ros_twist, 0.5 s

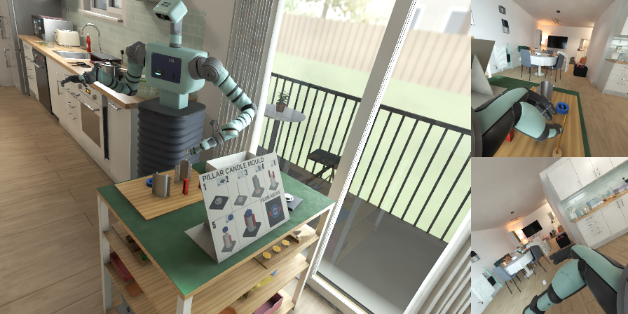R 370 -325 330, 72 66 -20, 68 -74 3, 81, tips 13 -10 103, 18 89 104, 3 90 105. L 310 335 152, 14 -76 -63, -98 -18 0, 16, tips 12 -25 105, 20 -54 105, 5 -53 105. Base. Camera 1422 911 723, -87 -28 -42, -37 92 16

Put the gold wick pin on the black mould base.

right_twist: {linear: {x: 0.000, y: -0.001, z: 0.000}, angular: {x: 0.00, y: 0.00, z: 0.00}}
right_gripper: {position: 0.081}
right_thumb: {thumb_x: 0.000, thumb_y: 0.000, thumb_z: 0.000}
right_index: {index_x: 0.000, index_y: 0.000, index_z: 0.000}
right_middle: {middle_x: 0.000, middle_y: 0.000, middle_z: 0.000}
left_twist: {linear: {x: 0.008, y: -0.045, z: -0.034}, angular: {x: 0.00, y: 0.00, z: 0.00}}
left_gripper: {position: 0.016}
left_thumb: {thumb_x: 0.000, thumb_y: 0.000, thumb_z: 0.000}
left_index: {index_x: 0.000, index_y: 0.000, index_z: 0.000}
left_middle: {middle_x: 0.000, middle_y: 0.000, middle_z: 0.000}
cmd_vel: {linear: {x: 0.000, y: 0.000}, angular: {z: 0.000}}
